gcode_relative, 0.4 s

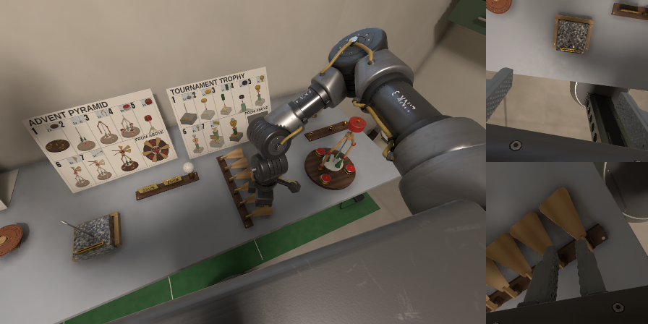R 380 -161 869, 1 3 -100, -95 32 0, 20. L 471 423 1249, 0 0 -100, 0 -100 0, 110. Base. Head -17 54. Camera 120 -21 1493, 56 -17 -81, -30 -96 0

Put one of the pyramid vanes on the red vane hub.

T1 G91 G1 X-10.3 Y34.6 Z-28.4 A0.2 B-0.1 C20.1 S19.6
